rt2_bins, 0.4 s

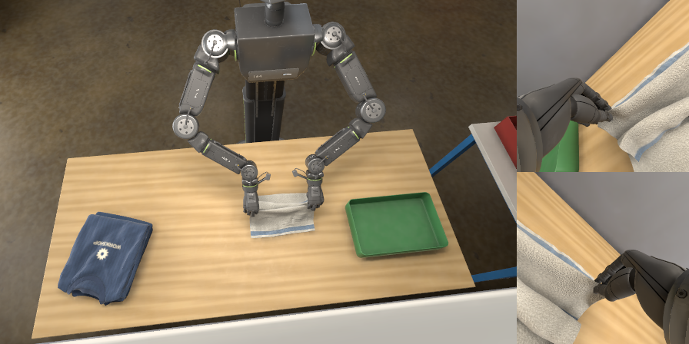R 563 -118 103, 15 0 -99, 99 -1 15, 0, tips 13 31 104, 18 43 106, 3 43 107, -11 38 102, -24 40 92. L 561 122 103, 14 -1 -99, -99 1 -14, 0, tips 13 -32 106, 19 -45 106, 5 -46 107, -10 -38 103, -23 -40 92. Base. Camera 967 -158 1320, -44 6 -90, 10 99 1

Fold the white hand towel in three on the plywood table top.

0 128 127 167 127 107 126 255 128 128 128 128 128 128 128 128 128 128 128 128 128 128 128 129 128 167 129 107 128 255 128 128 128 128 128 128 128 128 128 128 128 128 128 128 128 128 128 128
